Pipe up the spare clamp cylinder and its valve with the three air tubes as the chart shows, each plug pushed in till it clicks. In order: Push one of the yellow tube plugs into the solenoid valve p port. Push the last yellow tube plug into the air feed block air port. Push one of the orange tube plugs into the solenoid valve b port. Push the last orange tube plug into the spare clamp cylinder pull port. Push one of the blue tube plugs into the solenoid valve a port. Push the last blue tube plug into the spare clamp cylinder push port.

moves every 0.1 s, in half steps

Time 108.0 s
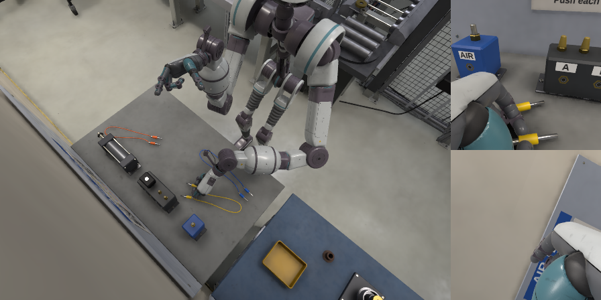C564 R471669384509490401401511490085t521486652i522629653m508555593e507784458 L475816348450585513524499597000t525459633i527431635m509445579e624785381

L495452502503488499500t500494498i501506498m500499500
L495444509507478498500t500496499i500504499e466502500
L493450512511470498500e454506504
L491460514511466498500t501495498i501504498e446510512
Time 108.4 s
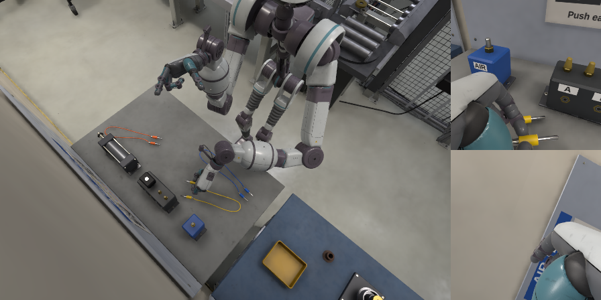C564 R471668384509490401401511490085t521486652i522629653m508555593e507784458 L474806349448585510507493599001t524459633i527431635m509444579e618786381

L486464514511464498500t501494497i501505497e438512518
L486466516513464499500t501493497i501506497e434512518
L483470522513466499500
L480474527513466500500t501492496i501507496
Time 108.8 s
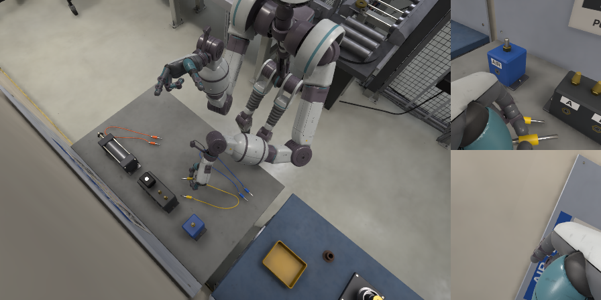C564 R471668383509490401401511490085t521486652i522629653m508555593e507784458 L471799353446584504482484597001t525459633i527431635m509444579e605789386

L476478530513464500500
L476486531513464500500t501491496i501508496
L474492531512466502500e430508534
L473496533512466502500e434506535
